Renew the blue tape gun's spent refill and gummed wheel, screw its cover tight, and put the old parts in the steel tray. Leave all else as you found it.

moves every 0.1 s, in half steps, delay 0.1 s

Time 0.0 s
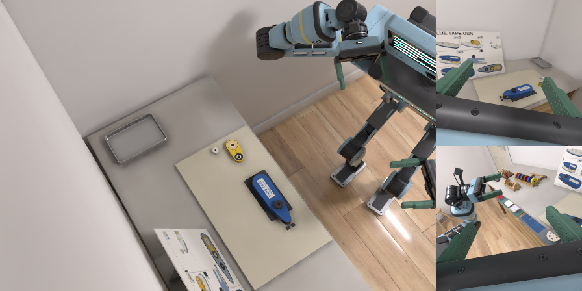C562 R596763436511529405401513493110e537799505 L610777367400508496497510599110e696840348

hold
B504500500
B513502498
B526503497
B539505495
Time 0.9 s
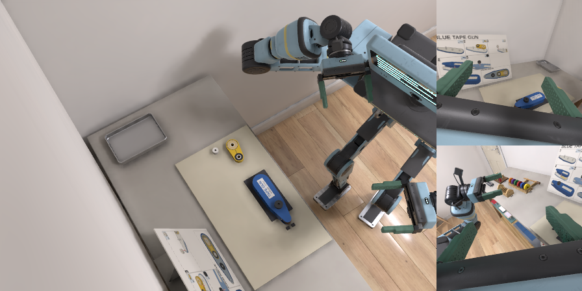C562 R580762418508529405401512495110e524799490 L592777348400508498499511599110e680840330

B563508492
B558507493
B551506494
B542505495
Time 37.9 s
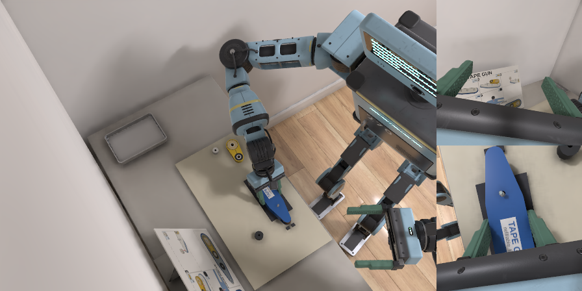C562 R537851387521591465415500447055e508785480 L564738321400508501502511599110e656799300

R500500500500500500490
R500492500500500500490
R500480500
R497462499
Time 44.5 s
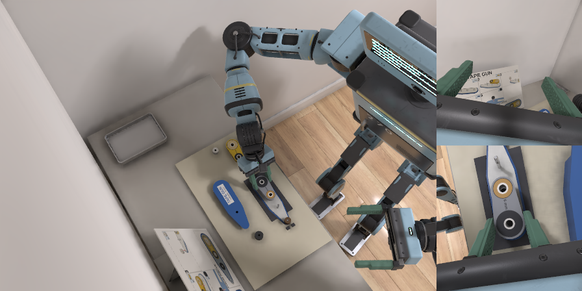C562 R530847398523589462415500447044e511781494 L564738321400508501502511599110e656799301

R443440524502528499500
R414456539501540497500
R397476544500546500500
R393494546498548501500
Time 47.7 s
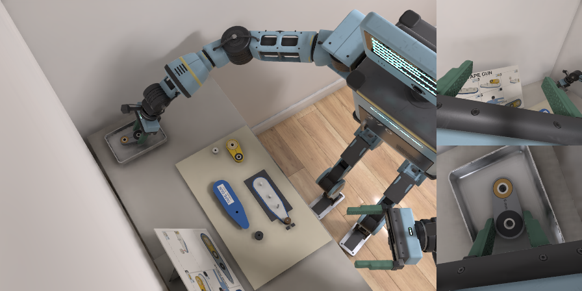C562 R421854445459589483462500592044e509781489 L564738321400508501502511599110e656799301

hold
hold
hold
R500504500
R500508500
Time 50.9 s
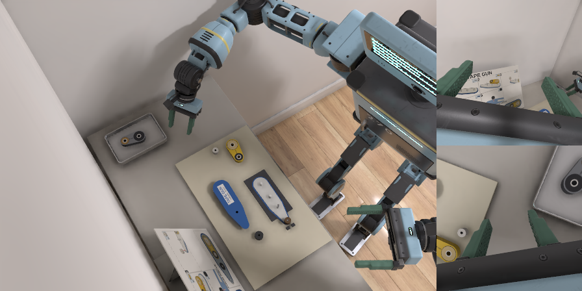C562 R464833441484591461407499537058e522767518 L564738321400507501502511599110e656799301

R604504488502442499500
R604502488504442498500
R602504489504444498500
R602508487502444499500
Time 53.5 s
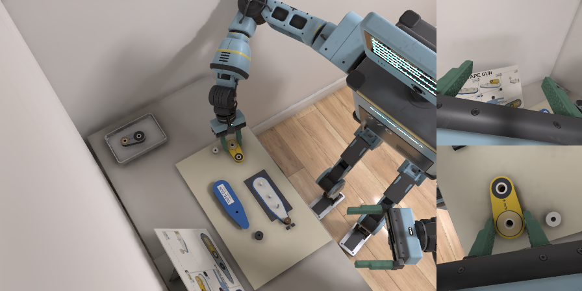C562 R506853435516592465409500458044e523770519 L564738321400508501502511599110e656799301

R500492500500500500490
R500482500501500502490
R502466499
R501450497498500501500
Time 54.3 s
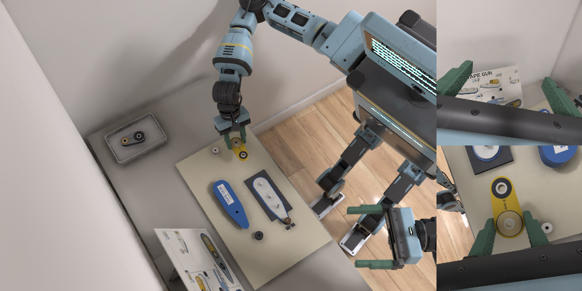C562 R511839428517592465410500456044e524768520 L564738321400508501502511599110e656799301

R564490399500490500500e453532425
R567502400501490497500e454538413
R560512405499490498500
R552524417498492501500
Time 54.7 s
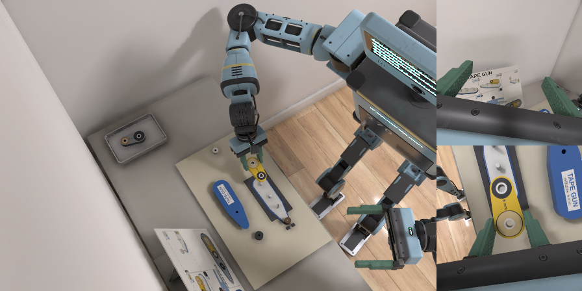C562 R524837408519592467414500450044e514774505 L564738321400508501502511599110e656798301

R536536444
R515540476500498500500
R503532497
hold
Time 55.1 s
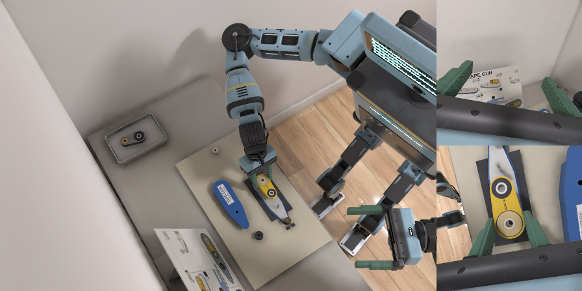C562 R530845398520592468415500447044e510781491 L564738321400508501502510599110e656799301

hold
hold
R500500500
R498504501
R499508503500502500500
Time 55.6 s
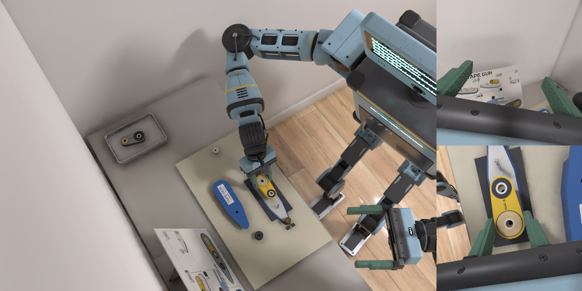C562 R530846398520592467415500447044e510781491 L564738321400508501502511599110e656799301

R499510503
R501510502
R500510500
R500510500
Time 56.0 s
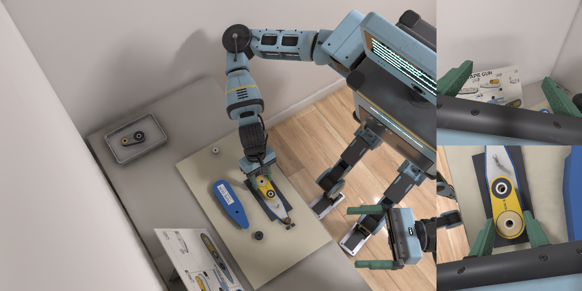C562 R530848398520592467415500448044e510782492 L564738321400508501502511599110e656799301

R498510501
R498510501
R500510500
R500512500
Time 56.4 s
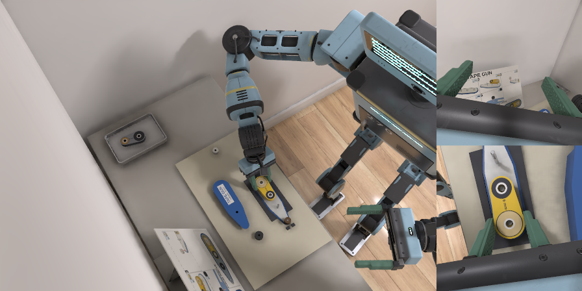C562 R530850398520592467415500448044e510783491 L564738321400508501502511599110e656799301

R500512500
R500510500
R500500500
hold
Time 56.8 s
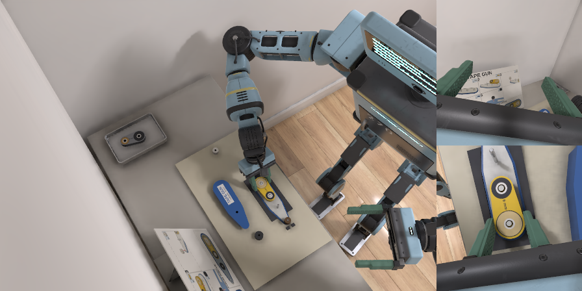C562 R530851398520592467415500448044e511783491 L564738321400507501502511599110e656798301

hold
hold
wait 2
R502500499500500500514
hold
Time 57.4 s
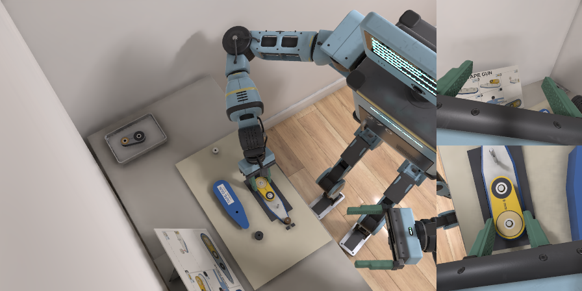C562 R530851398520592467415500448044e511783491 L564738321400508501502511599110e656799301

hold
hold
R500492500
R500474500
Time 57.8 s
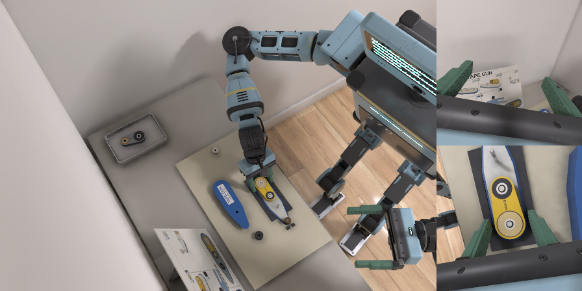C562 R530851398520592467415500448058e511783491 L564738321400508501502511599110e656799301

R504454494500504500500
R513440476499514498500
R528440455497526497500
R541460431495538498500
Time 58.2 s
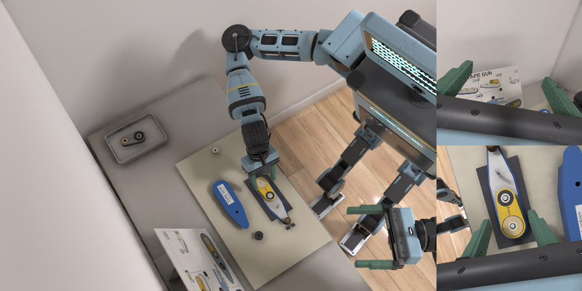C562 R532841395518592465411500454058e510781491 L564738321400507501502511599110e656799301

R551482418496548500500
R554496412496552500500e494532400
R553502413495550498500
R549510419496548500500
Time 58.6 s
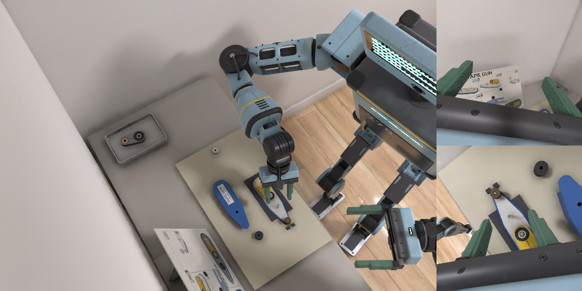C562 R542837377505590458401500487058e508786474 L564738321400508501502511599110e656798301

R542522437496540500500
R524532465496522502500
R508534488498508501500
R499520498
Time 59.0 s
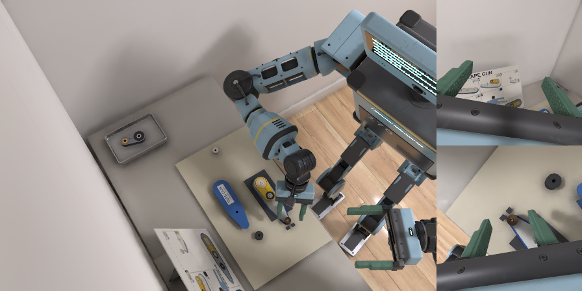C562 R549843366495589455401500511058e512796457 L564738321400508501502510599110e656798301

R500506500
hold
hold
R498516501500500500476
R496532502
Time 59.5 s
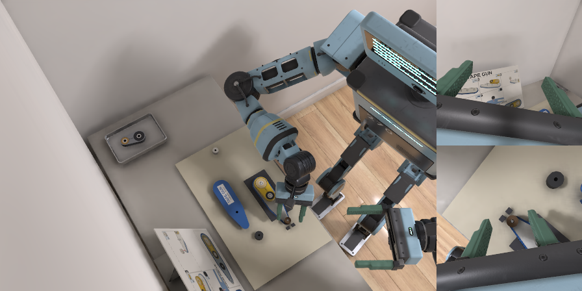C562 R549843366495589455401500511058e512796457 L564738321400508501502511599110e656798301

R496536502
R498528501
R500516500
hold
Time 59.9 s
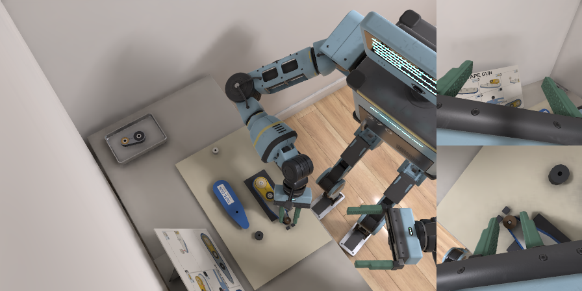C562 R549850366495589455401500511034e513799458 L564738321400508501502511599110e656798301

hold
hold
R500500500500500500466
hold
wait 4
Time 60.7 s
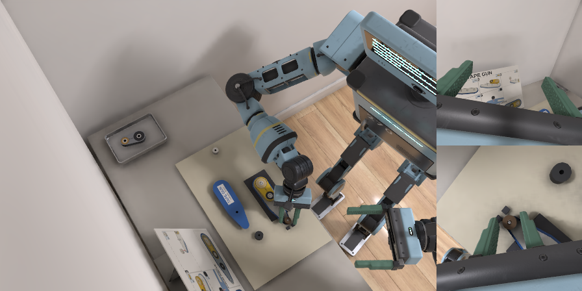C562 R549851366495589455401500511032e513799458 L564738321400508501502511599110e656798301

hold
hold
R500492500
R500480500e491484495
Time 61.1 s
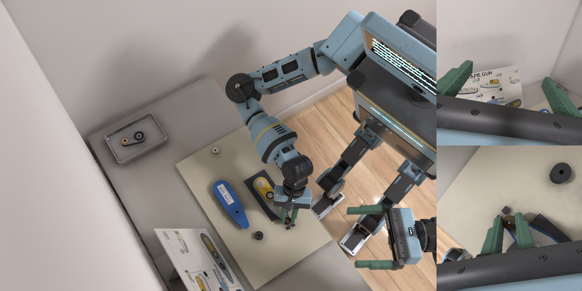C562 R549850366495589455401500511020e513799458 L564738321400508501502511599110e656798301

R497462499
R496442502
R478434514502506499500
R443442539502514499500
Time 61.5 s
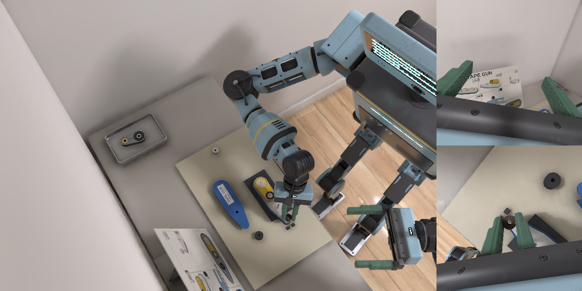C562 R548841367495589455401500511020e511795457 L564738321400507501502511599110e656799301

R414458558499522498500
R402478570499526498500
R398492575500528500500e499466599
R395498574500528500500e503464595
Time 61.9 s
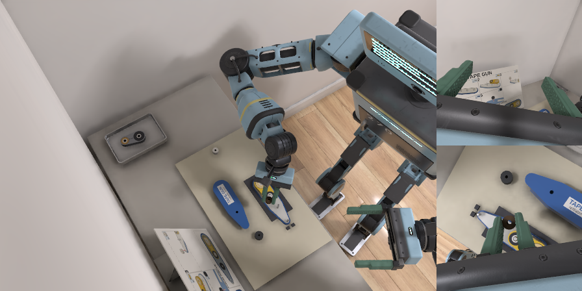C562 R530834380488589457404501528020e508788472 L564738321400508501502511599110e656799301

R394500572501528502500e509466588
R395502574501528502500
R395498574500528500500
R396500576500528500500
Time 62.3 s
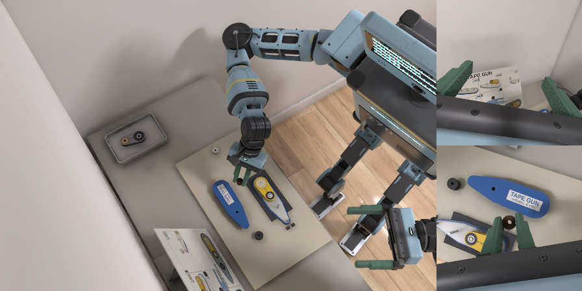C562 R507834395479589460412500547020e510781492 L564738321400508501502511599110e656798301

R396498576500526500500
R397500573501526502500
R395500574501528502500
R395500574500528500500
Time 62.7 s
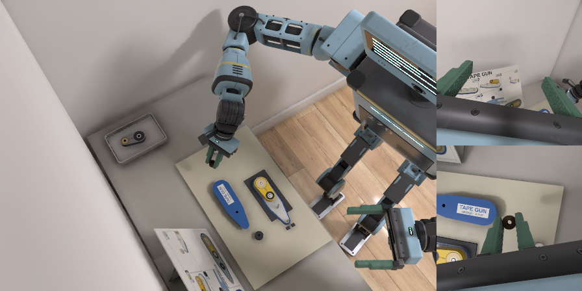C562 R485834411472589465423500563020e514776504 L564738321400508501502511599110e656798301

R396498576498528501500
R398498575499528503500
R397498573501528502500
R397500573500528500500e497492499
